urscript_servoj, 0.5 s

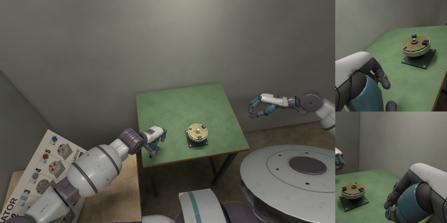R joints 50 76 -21 126 108 -45 -3, 564 -222 185, -8 50 -86, 75 60 28, 0, tips 20 51 152, 30 65 155, 5 64 154. L joints 104 88 -88 137 77 -41 19, 506 264 88, -6 -16 -98, -83 56 -5, 16, tips 24 -33 133, 25 -84 135, 8 -54 93. Torso joints 429. Base. Camera 45 285 1029, 58 -8 -81, -14 -99 0
servoj([0.8772, 1.3276, -0.3743, 2.1968, 1.8867, -0.7938, -0.0504]) # right
rq_move(255) # right
set_thumb([0.020, 0.051, 0.152]) # right
set_index([0.030, 0.065, 0.155]) # right
set_middle([0.005, 0.064, 0.154]) # right
servoj([1.8066, 1.5410, -1.5416, 2.3863, 1.3482, -0.7162, 0.3403]) # left
rq_move(220) # left
set_thumb([0.024, -0.033, 0.133]) # left
set_index([0.025, -0.084, 0.135]) # left
set_middle([0.008, -0.054, 0.093]) # left
set_torso([0.429])
set_base([0.000, 0.000, 0.0000])

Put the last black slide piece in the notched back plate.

servoj([0.8804, 1.3258, -0.3762, 2.1957, 1.8842, -0.7975, -0.0487]) # right
set_thumb([0.021, 0.053, 0.152]) # right
set_index([0.030, 0.062, 0.154]) # right
set_middle([0.006, 0.063, 0.154]) # right
servoj([1.7211, 1.6653, -1.5912, 2.4145, 1.0056, -0.6953, 0.8280]) # left
set_base([0.000, 0.000, -0.0004])
